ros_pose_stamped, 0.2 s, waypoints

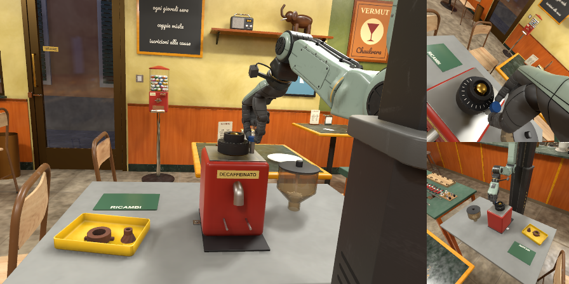R 482 194 273, 0 0 -100, 88 47 0, 14, tips 19 33 148, 20 79 150, 8 52 88, -13 48 79. Camera -325 216 418, 97 11 -21, 12 -99 5
pose: {position: {x: 0.4820, y: 0.1943, z: 0.2725}, orientation: {x: 0.513, y: 0.858, z: 0.001, w: 0.000}}
gripper: {position: 0.0137}
thumb: {thumb_x: 0.0192, thumb_y: 0.0328, thumb_z: 0.1482}
index: {index_x: 0.0205, index_y: 0.0792, index_z: 0.1502}
middle: {middle_x: 0.0076, middle_y: 0.0520, middle_z: 0.0883}
ring: {ring_x: -0.0134, ring_y: 0.0483, ring_z: 0.0791}

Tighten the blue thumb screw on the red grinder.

pose: {position: {x: 0.4830, y: 0.1941, z: 0.2704}, orientation: {x: 0.475, y: 0.880, z: 0.001, w: 0.000}}
gripper: {position: 0.0064}
thumb: {thumb_x: 0.0192, thumb_y: 0.0358, thumb_z: 0.1482}
index: {index_x: 0.0205, index_y: 0.0742, index_z: 0.1502}
middle: {middle_x: 0.0074, middle_y: 0.0523, middle_z: 0.0899}
ring: {ring_x: -0.0134, ring_y: 0.0481, ring_z: 0.0798}
